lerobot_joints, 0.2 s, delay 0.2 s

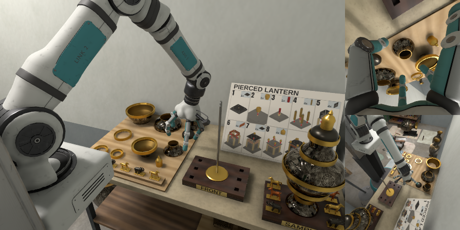R joints 22 42 98 19 49 -133, 568 -138 114, -3 27 -96, -13 95 28, 98, tips 0 -61 147, 112 -36 129, 32 45 147, -32 44 147, -110 -35 132. Torso joints 760. Base. Camera -187 -435 641, 80 36 -48, 38 -92 -5
{"j1.pos": 21.9, "j2.pos": 42.2, "j3.pos": 98.1, "j4.pos": 18.7, "j5.pos": 49.2, "j6.pos": -133.0, "grip.pos": 62, "thumb_x.pos": 0.0, "thumb_y.pos": -60.5, "thumb_z.pos": 146.9, "index_x.pos": 112.3, "index_y.pos": -36.1, "index_z.pos": 129.3, "middle_x.pos": 32.3, "middle_y.pos": 44.6, "middle_z.pos": 146.7, "ring_x.pos": -32.5, "ring_y.pos": 44.3, "ring_z.pos": 146.6, "little_x.pos": -109.9, "little_y.pos": -35.4, "little_z.pos": 132.0, "t1.pos": 759.8, "forward.pos": 0.0, "left.pos": 0.0, "turn_left.pos": 0.0}

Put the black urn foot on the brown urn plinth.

{"j1.pos": 22.1, "j2.pos": 44.6, "j3.pos": 97.2, "j4.pos": 19.1, "j5.pos": 47.5, "j6.pos": -132.7, "grip.pos": 61, "thumb_x.pos": 0.0, "thumb_y.pos": -55.6, "thumb_z.pos": 146.6, "index_x.pos": 112.2, "index_y.pos": -36.3, "index_z.pos": 129.4, "middle_x.pos": 32.8, "middle_y.pos": 45.5, "middle_z.pos": 146.8, "ring_x.pos": -33.3, "ring_y.pos": 45.2, "ring_z.pos": 146.7, "little_x.pos": -111.5, "little_y.pos": -36.4, "little_z.pos": 130.3, "t1.pos": 759.8, "forward.pos": -0.1, "left.pos": 0.2, "turn_left.pos": 0.0}
